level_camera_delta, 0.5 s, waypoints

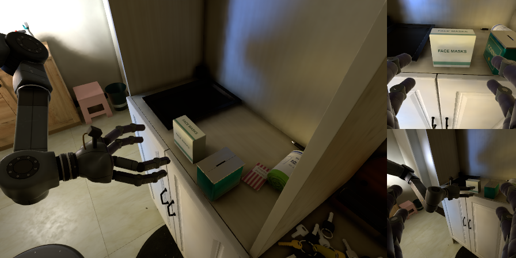R -288 217 -69, 23 7 97, 96 14 -24, 151, tips 22 -87 176, 22 87 176, -22 87 176, -22 -87 176. L -118 421 380, 79 30 53, 56 -1 -83, 126, tips 22 72 176, 22 -73 176, -22 -73 176, -22 73 176. Camera 498, 0 67 74, 100 0 0

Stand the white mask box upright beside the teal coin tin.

done
